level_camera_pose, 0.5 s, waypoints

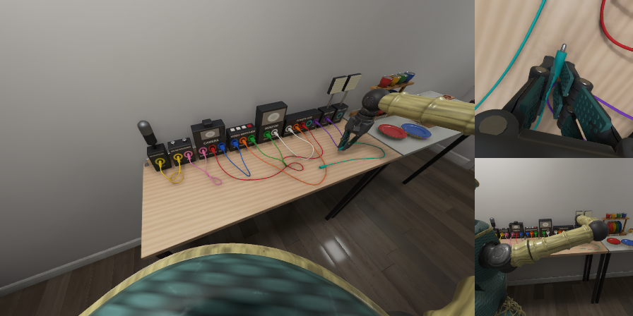R 535 519 595, -5 100 -2, -52 -1 86, 10. Base. Head 5 46. Camera 1415, 0 72 70, 100 0 0
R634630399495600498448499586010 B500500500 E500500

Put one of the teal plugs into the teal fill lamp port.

R640607408495600505483494598000
